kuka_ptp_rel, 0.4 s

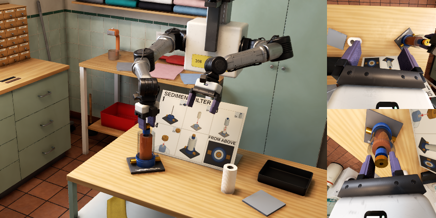R joints 84 6 -86 39 -96 87 148, 703 -90 202, 0 0 -100, -91 42 0, 39. L joints 108 26 -113 77 -89 55 40, 705 143 332, 49 -12 -87, -23 -97 0, 94. Torso joints 531. Base. Camera 2103 528 911, -86 -34 -38, -38 92 5

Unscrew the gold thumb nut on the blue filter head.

R: PTP_REL {A1 -0.01, A2 0.03, A3 0.00, A4 0.07, A5 0.00, A6 0.00, A7 0.04}
R: GRIP(16.6)
